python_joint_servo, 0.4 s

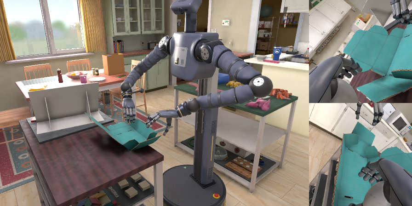R joints 33 44 -62 106 72 -42 -35, 435 -68 896, 9 17 -98, 22 96 18, 61, tips 15 10 125, 21 87 126, 4 86 125, -13 86 122, -27 89 109. L joints -7 72 -39 129 -30 -27 70, 420 234 953, 51 -5 -86, -71 55 -45, 76, tips 15 -1 124, 21 -92 125, 4 -92 125, -12 -92 121, -27 -94 107. Torso joints 811. Base. Camera 901 1135 1468, -44 -83 -34, -88 47 -2
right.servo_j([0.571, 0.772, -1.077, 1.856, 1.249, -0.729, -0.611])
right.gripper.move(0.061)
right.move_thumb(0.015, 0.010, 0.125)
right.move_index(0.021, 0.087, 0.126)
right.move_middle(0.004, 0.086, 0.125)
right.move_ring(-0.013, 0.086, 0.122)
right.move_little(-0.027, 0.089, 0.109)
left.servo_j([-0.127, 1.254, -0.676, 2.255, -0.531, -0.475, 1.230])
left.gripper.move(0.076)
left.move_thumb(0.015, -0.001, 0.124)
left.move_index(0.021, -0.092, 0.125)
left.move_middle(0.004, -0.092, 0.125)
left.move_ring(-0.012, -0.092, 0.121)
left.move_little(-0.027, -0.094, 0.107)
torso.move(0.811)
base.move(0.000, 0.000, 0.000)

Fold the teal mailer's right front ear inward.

right.servo_j([0.156, 0.998, -0.893, 2.096, 0.844, -0.395, -0.212])
right.gripper.move(0.048)
right.move_thumb(0.015, 0.017, 0.125)
right.move_index(0.021, 0.079, 0.126)
right.move_middle(0.004, 0.080, 0.125)
right.move_ring(-0.013, 0.080, 0.122)
right.move_little(-0.027, 0.082, 0.109)
left.servo_j([0.397, 1.212, -1.061, 2.246, 0.132, -0.562, 0.576])
left.move_thumb(0.015, -0.002, 0.124)
left.move_middle(0.004, -0.093, 0.125)
left.move_ring(-0.012, -0.093, 0.121)
